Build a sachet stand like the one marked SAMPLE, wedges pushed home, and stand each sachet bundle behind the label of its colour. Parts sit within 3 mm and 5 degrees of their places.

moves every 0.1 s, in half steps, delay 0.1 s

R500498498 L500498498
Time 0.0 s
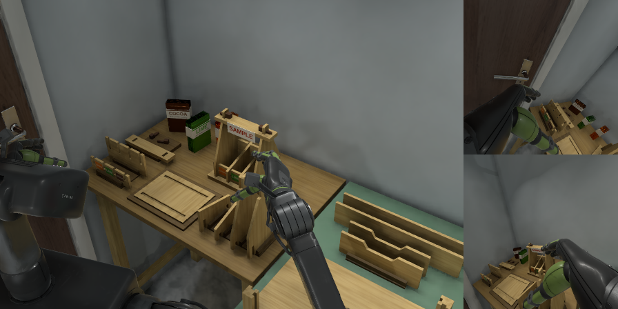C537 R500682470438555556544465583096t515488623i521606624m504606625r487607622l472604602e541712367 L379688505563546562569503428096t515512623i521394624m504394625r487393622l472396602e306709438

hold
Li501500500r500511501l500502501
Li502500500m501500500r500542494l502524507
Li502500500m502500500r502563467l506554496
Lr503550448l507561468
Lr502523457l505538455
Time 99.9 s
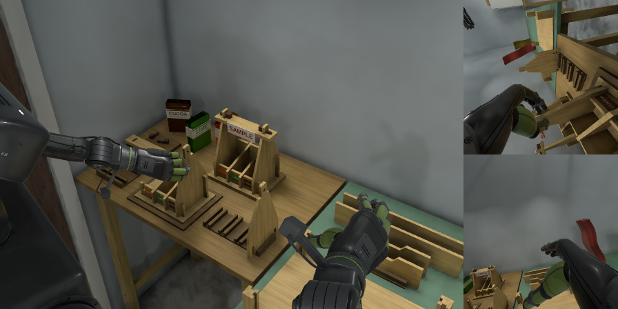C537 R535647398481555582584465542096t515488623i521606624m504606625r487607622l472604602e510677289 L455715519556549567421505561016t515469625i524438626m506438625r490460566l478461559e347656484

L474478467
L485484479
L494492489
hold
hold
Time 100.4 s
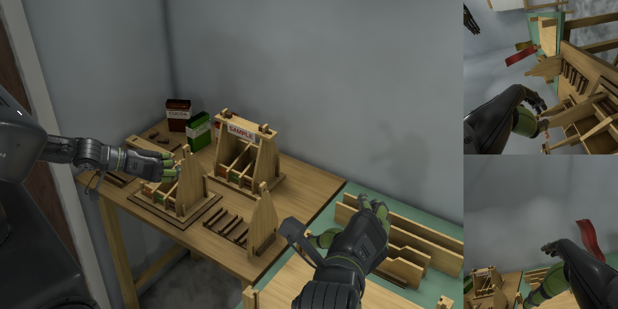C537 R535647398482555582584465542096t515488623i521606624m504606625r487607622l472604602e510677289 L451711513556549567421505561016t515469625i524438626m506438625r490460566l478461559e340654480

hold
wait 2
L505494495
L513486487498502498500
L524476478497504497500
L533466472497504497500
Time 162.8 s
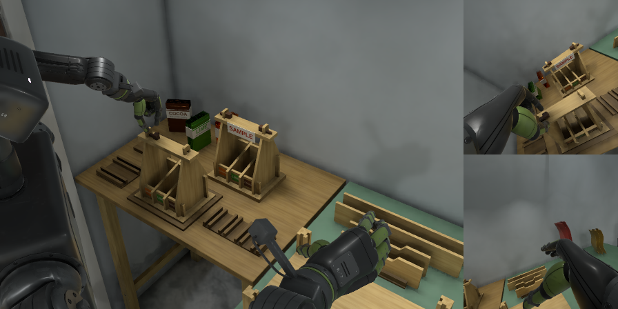C537 R535647391504555584592465519096t515488623i521606624m504606625r487607622l472604602e482677293 L438692539507600495438500421011t515471624i515434626m506456574r490460566l479461559e345624508

hold
L503512495
L508526492
L510532492
L507530492
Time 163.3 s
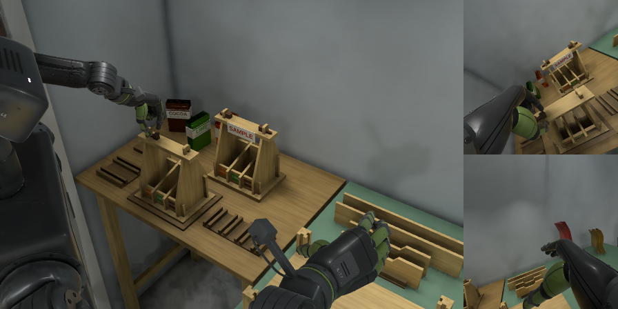C537 R535647391504555584592465519096t515488623i521606624m504606625r487607622l472604602e482677293 L439695538507600495438500421011t515471624i515434626m506456574r490460566l479461559e347625509

L503526495
L500522498
L496516501
L494510501
L493504504
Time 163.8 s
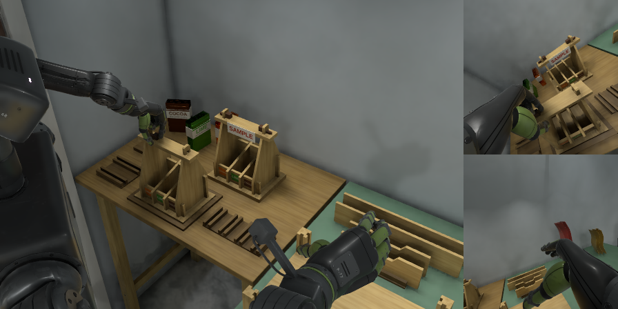C537 R535647391504555583592465519096t515488623i521606624m504606625r487607622l472604602e482677293 L439702537507600495438500421011t515471624i515434626m506456574r490460566l479461559e349626511

L491500506
L491498506
L491498504
hold
L496498501
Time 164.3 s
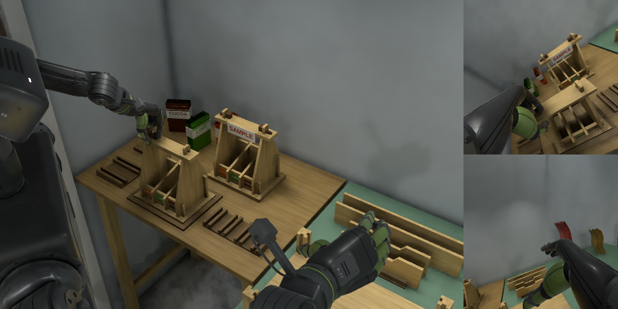C537 R535647391504555584592465519096t515488623i521606624m504606625r487607622l472604602e482677293 L437702539507600495438500421011t515471624i515434626m506456574r490460566l479461559e348626510

hold
hold
hold
L496498501
L493498504
L491498504
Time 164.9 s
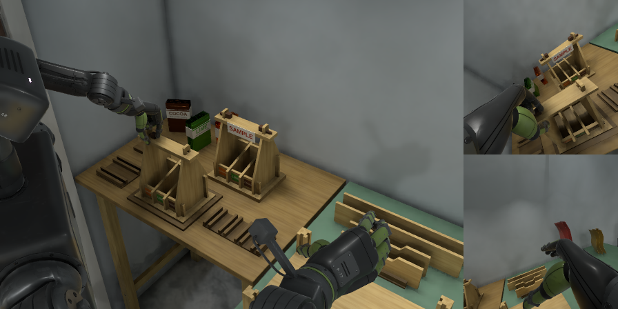C537 R535647391504555584592465519096t515488623i521606624m504606625r487607622l472604602e482677293 L437702540507600495438500421011t515471624i515434626m506456574r490460566l479461559e348625510

L491498504
hold
hold
L502496498
L505494495
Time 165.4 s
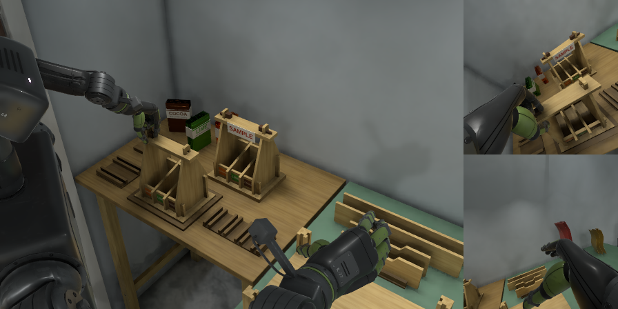C537 R535647391504555584592465519096t515488623i521606624m504606625r487607622l472604602e482677293 L435703540507600495438500421011t515471624i515434626m506456574r490460566l479461559e347624509

L508492490
L510486490
L510470492
L508456492e493502495
L507454492
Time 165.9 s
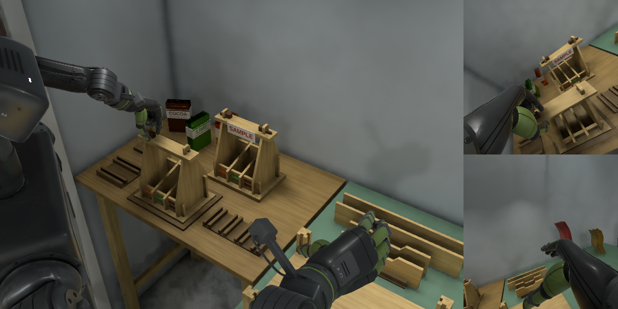C537 R535647391504555583592465519096t515488623i521606624m504606625r487607622l472604602e482677293 L438698539507600495438500421011t515471624i515434626m506456574r490460566l479461559e347625510

L505460493
L503474495
hold
hold
hold
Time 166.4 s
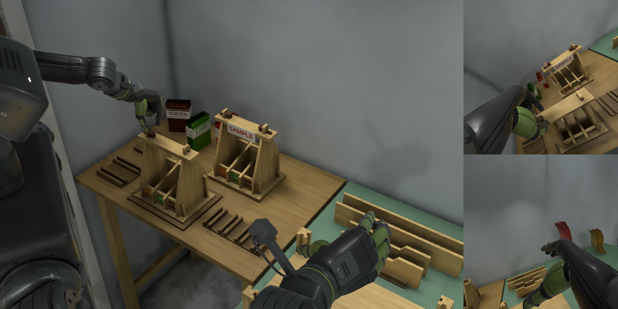C537 R535647391504555584592465519096t515488623i521606624m504606625r487607622l472604602e482677293 L439691538507600495438500421011t515471624i515434626m506456574r490460566l479461559e346624509

hold
B501501500
B509505500
B521511500
L505502505 B531517500
B533518500
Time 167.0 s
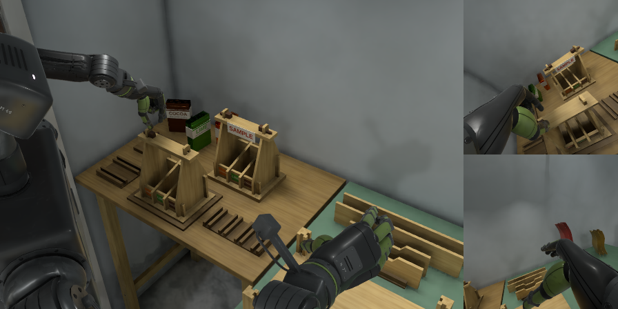C537 R537646394504554584592464519096t515488623i521606624m504606625r487607622l472604602e485677296 L441690541507600496438501421011t515472624i515434626m506456574r490460566l479461559e349624512

B525514500
B511506500
hold
hold
hold
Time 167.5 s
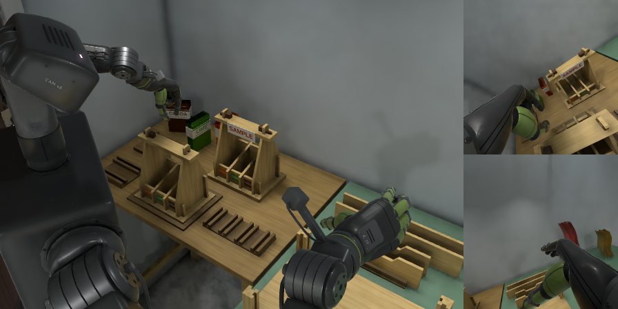C537 R545646404504555584592465519096t515488623i521606624m504606625r487607622l472604602e491676305 L449691551507600495438500421011t515472624i515434626m506456574r490460566l479461559e355624521

hold
hold
hold
hold
hold
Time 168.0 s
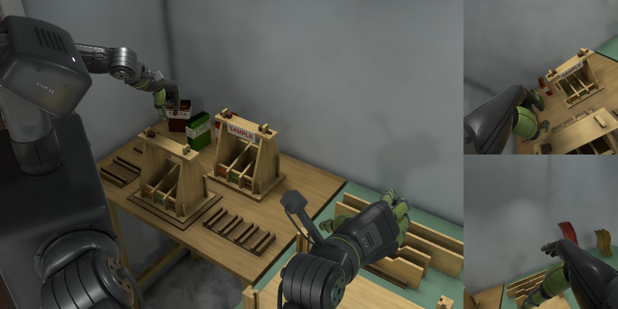C537 R545647404504555583592465519096t515488623i521606624m504606625r487607622l472604602e492676305 L449692551507600495438500421011t515472624i515434626m506456574r490460566l479461559e356625521

hold
L497496497506494499500t500502500i500498500
L500500500510486500500
L497502503516480498500
L493500508520474498500
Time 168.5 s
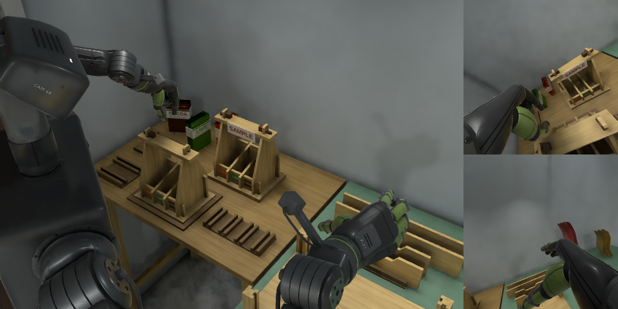C537 R545647403504555584592465519096t515488623i521606624m504606625r487607622l472604602e492676305 L448691551507600501444505417013t515473624i515433626m506456574r490460566l479461559e356625521

L490500512521470495500
L487502517521470495500
L483504526521470493500
L480508531519468492500
L476510538516468490500
